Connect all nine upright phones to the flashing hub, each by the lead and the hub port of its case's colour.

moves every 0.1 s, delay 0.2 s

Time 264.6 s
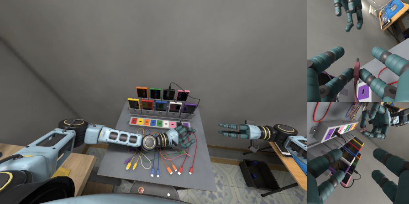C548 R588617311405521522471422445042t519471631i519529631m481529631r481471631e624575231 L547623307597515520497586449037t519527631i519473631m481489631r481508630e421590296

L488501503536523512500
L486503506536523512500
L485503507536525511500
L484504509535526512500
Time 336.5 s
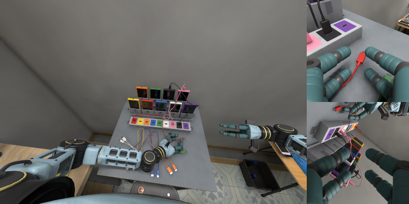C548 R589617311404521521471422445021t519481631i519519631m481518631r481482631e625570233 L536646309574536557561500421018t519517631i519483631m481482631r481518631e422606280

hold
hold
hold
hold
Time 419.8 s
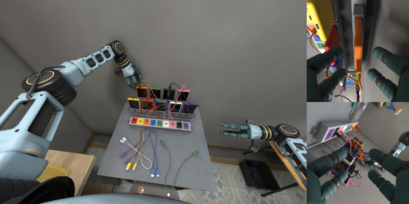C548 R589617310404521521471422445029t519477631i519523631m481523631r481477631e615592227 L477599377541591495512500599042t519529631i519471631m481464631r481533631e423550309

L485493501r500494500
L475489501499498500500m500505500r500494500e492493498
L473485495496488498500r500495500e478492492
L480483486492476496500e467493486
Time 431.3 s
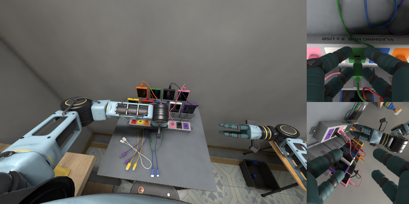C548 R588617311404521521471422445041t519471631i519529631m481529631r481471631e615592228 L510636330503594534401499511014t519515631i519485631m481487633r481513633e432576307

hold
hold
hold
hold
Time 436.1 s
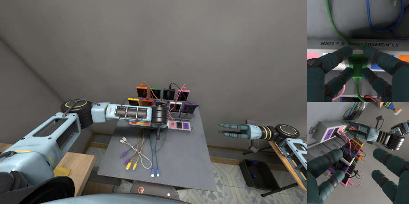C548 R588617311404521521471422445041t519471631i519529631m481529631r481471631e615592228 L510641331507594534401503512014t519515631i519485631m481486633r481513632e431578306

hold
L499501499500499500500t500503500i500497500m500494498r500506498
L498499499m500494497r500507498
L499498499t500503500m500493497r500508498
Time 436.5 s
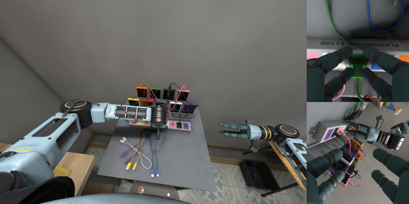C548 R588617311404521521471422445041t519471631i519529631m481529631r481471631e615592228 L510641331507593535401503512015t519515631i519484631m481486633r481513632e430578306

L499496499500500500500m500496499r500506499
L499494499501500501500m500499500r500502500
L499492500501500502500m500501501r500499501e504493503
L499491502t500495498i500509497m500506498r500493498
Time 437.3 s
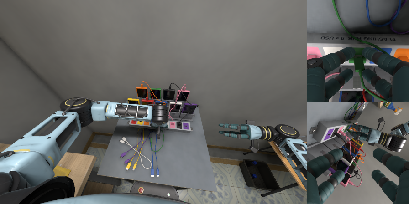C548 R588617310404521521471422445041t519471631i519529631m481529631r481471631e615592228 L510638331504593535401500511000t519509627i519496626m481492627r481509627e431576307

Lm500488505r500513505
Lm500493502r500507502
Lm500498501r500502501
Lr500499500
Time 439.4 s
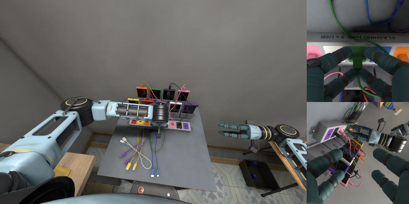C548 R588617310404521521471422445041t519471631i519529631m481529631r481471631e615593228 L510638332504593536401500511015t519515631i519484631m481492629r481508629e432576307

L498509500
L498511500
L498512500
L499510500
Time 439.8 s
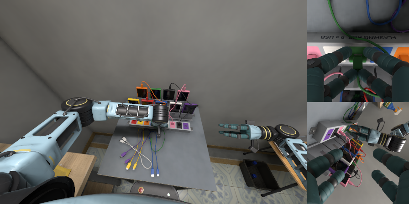C548 R588617311404521521471422445041t519471631i519529631m481529631r481471631e615593228 L510638332504593536401500512015t519515631i519484631m481492629r481508629e432576307

hold
L498509500
hold
hold
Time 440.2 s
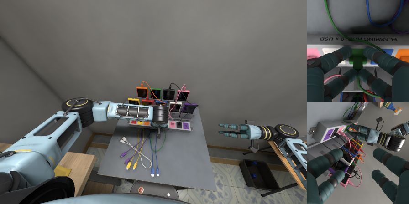C548 R588617311404521521471422445041t519471631i519529631m481529631r481471631e615593229 L510639333504593537401500512015t519515631i519484631m481492628r481508628e432577308

L498504499499499500500t500503500i500497500m500487503r500512503
L498499499500499500500m500485504r500514504
L499498499i500498500m500483504r500516504
L499497499m500486503r500514503
Lm500498500r500502500
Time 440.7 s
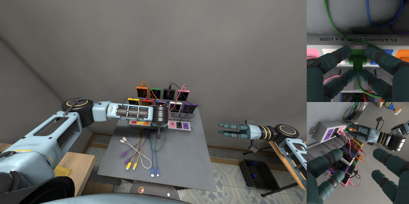C548 R588617311404521521471422445041t519471631i519529631m481529631r481471631e615593228 L510640332504593537401500511019t519518631i519482631m481484630r481516630e432577307

L498497495m500503499r500497499
L497494485t500498499i500502499
L496489474501502501500t500492497i500512496m500513496r500487496
L493486470504511505500t500487495i500520492m500520492r500480492
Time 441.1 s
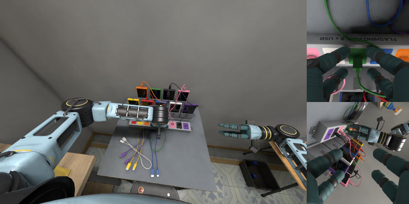C548 R588617310404521521471422445041t519471631i519529631m481529631r481471631e615592228 L510639331504593537401500511020t519518631i519482631m481478631r481521631e431576307

L491484473508522510500t500502501i500497501m500500501r500500501
L489487480511531515500i500491503
L488491486512536518500t500509503m500490504r500511504e500478507
L488495489513537521500
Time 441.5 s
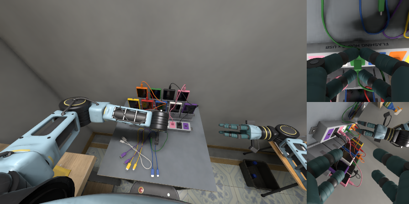C548 R588617310404521521471422445041t519471631i519529631m481529631r481471631e615592228 L508634322504591542404492526004t519512629i519491628m481490628r481510628e430574307

L487498490513536522500
L488500491513535524500
L488501491513535525500
L489501491513534526500
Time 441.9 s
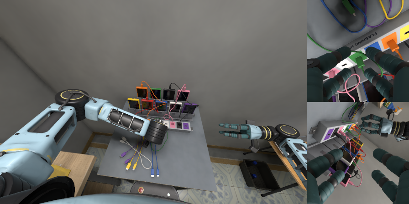C548 R588617310404521521471422445041t519471631i519529631m481529631r481471631e615592228 L504632319503584554427465559020t519518631i519482631m481482631r481518631e431566310

L489502491512533527500
L490503491512532528500
L490503491512531529500
L491503491513530530500
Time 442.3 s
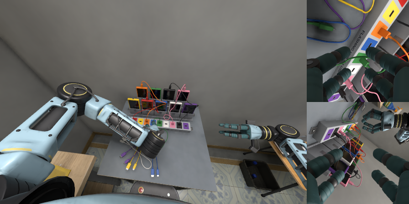C548 R588617310404521521471422445041t519471631i519529631m481529631r481471631e615592228 L501632316503576565469439573020t519518631i519482631m481482631r481519631e436561311

L492503491513529531500
L493504490513528532500
L494505490512526533500
L495505490512525534500
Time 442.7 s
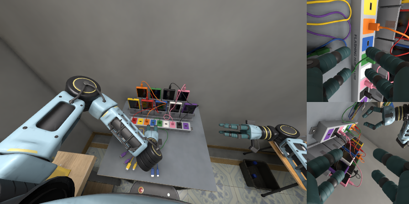C548 R588617310404521521471422445041t519471631i519529631m481529631r481471631e615592228 L498633314502567575519426565020t519518631i519482631m481482631r481519631e446557312

L496505490512524535500e546495491
L497506490512523536500
L498506491513522537500
L499507491512520538500e532514488
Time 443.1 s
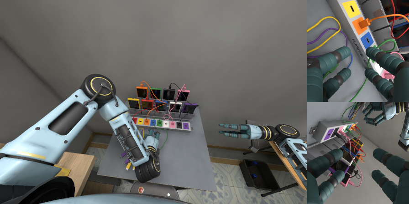C548 R588617310404521521471422445041t519471631i519529631m481529631r481471631e615592228 L496635311501556583563435543020t519518631i519482631m481482631r481519631e461555309

L500508492512519538500e519525490
L501511494512518538500e509533492
L501513496511517537500e504535492
L501517498509513530500e499534493
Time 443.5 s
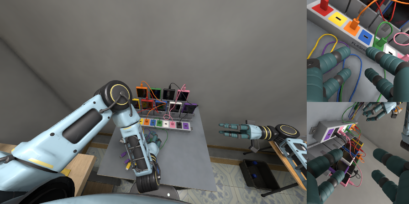C548 R588617311404521521471422445041t519471631i519529631m481529631r481471631e614592228 L496638309500544590593467516020t519518631i519482631m481482631r481519631e469561306

L501519500506508521500e494531494
L500515501503504511500e493522496
hold
hold
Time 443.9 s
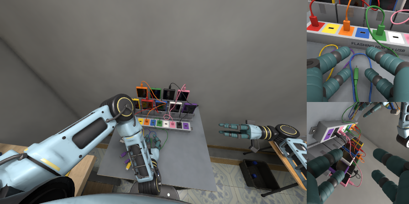C548 R588617310404521521471422445041t519471631i519529631m481529631r481471631e615592228 L497643308500534594600498501020t519518631i519482631m481482631r481519631e468572304

hold
hold
L498500500t500496499i500506498m500506498r500494498
L498500502t500483493i500526488m500526488r500474488
L498501503500501499500t500494498i500510497m500510497r500490497e494502502
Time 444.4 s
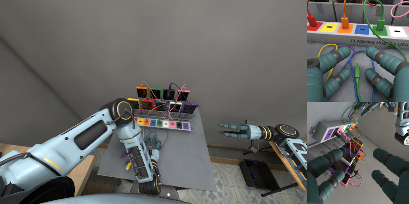C548 R588617310404521521471422445041t519471631i519529631m481529631r481471631e615593228 L497644309500534594600500500020t519518631i519482631m481482631r481518631e468573304

L498503503t500482491i500527484m500527484r500472484e493504502
L498504502t500505503i500494504m500495503r500505503e493506501
L499505500t500504503m500496503r500504503e495507499
L499505499t500507504i500488505m500490504r500510504e497507498
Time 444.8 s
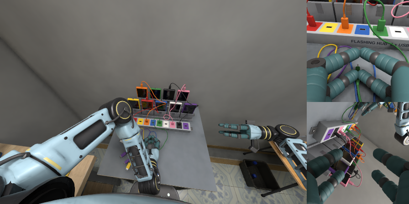C548 R588617310404521521471422445041t519471631i519529631m481529631r481471631e615592228 L497645310501534594600500499000t519508627i519497626m481495627r481505627e466574304

L499499499t500504502i500491503m500492503r500509503e502498500
Lm500493502r500507502
Li500498501m500498501r500502501
hold
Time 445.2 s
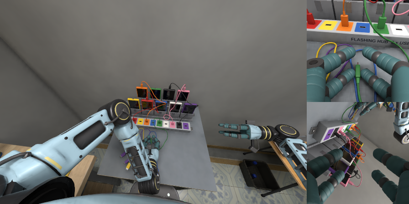C548 R588617311404521521471422445041t519471631i519529631m481529631r481471631e615593228 L497646310501534594600500499011t519514631i519487630m481486631r481514631e466574304

L499499499m500501500r500499500
Lr500499500
Lr500499500
L499500498
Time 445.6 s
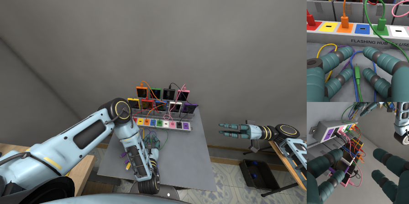C548 R588617310404521521471422445041t519471631i519529631m481529631r481471631e615592228 L497645310501534594600500499013t519515631i519486631m481485631r481515631e466574304

L499499496
L499499495
L499499495
hold
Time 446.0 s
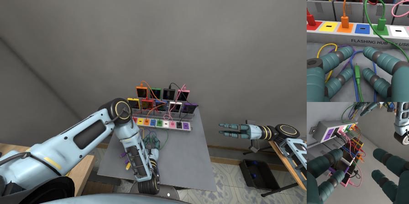C548 R588617310404521521471422445041t519471631i519529631m481529631r481471631e615592228 L497645309501534594600500499013t519515631i519486631m481485631r481515631e466574304

hold
hold
L499493499e506491501
L499488499e510484501
L499489500
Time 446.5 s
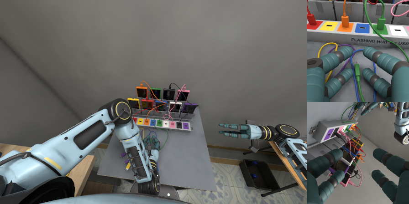C548 R588617310404521521471422445041t519471631i519529631m481529631r481471631e615592228 L497645308501534594600500499013t519515631i519486631m481485631r481515631e467574304

L499493500
hold
hold
hold
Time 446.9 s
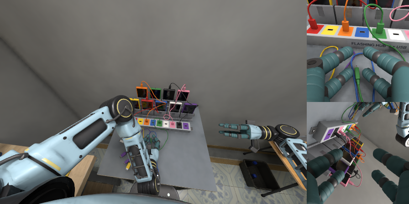C548 R588617310404521521471422445041t519471631i519529631m481529631r481471631e615592228 L497642309501534594600500499013t519515631i519486631m481485631r481514631e469570304

L499501500496498500500
L499502501492496500500
L499504503488494500500
L499505504485494500500
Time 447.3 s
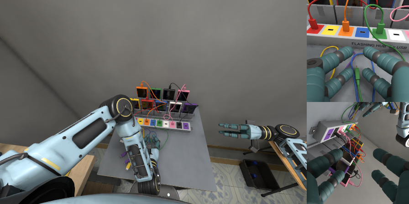C548 R588617310404521521471422445041t519471631i519529631m481529631r481471631e615592228 L497642309499538593600500501013t519515631i519486631m481485631r481514631e468569305

L500504504486494500500
L500503503488495499500
hold
hold
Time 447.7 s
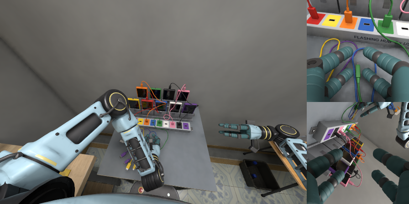C548 R588617310404521521471422445041t519471631i519529631m481529631r481471631e615592228 L497644310493552585600500508013t519515631i519486631m481485631r481514631e463566307

L499500499499500500500
hold
hold
hold
L498500500
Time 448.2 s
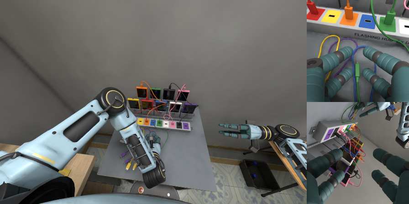C548 R588617310404521521471422445041t519471631i519529631m481529631r481471631e615592228 L497644310492554584600500509013t519515631i519486631m481485631r481514631e462566308

L498500502
L498501503500499500500
L499503502
L499504501
L499505500
L499505500
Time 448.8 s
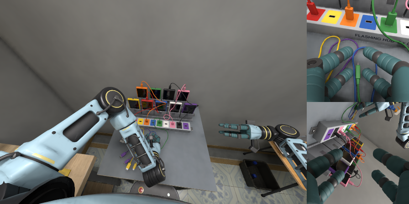C548 R588617310404521521471422445041t519471631i519529631m481529631r481471631e615592228 L497645311492555583600500510013t519515631i519486631m481485631r481514631e462566308

L499505499
hold
hold
hold
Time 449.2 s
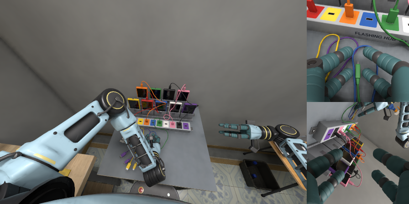C548 R588617310404521521471422445041t519471631i519529631m481529631r481471631e615592228 L497647311492555583600500510013t519515631i519486631m481485631r481514631e462567307

hold
Lt500512500i500487500m500514496r500487496
hold
Li500489500m500512496
Lm500516493r500484493
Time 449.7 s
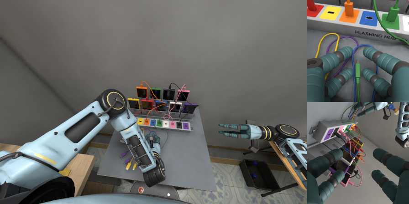C548 R588617310404521521471422445041t519471631i519529631m481529631r481471631e615592228 L497647311492555583600500510023t519520631i519481631m481490630r481511630e462567307

Lm500518491r500481491
hold
hold
hold
hold
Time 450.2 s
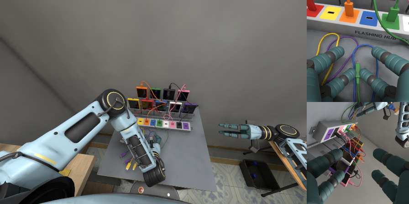C548 R588617310404521521471422445041t519471631i519529631m481529631r481471631e615592228 L497647311492555583600500510037t519527631i519473631m481491630r481509630e462567307

L499486500
L499472500499500498500
L501456504495498490500
L504449508490495480500
L507448516486492471500
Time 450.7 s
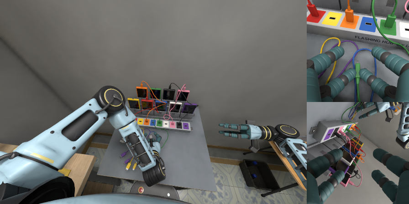C548 R588617310404521521471422445041t519471631i519529631m481529631r481471631e615592228 L497640311493556582599498510037t519527631i519473631m481491630r481509630e459562309

L509453524483490467500
L510458532481488466500
L511461538479487467500
L511464544477486468500
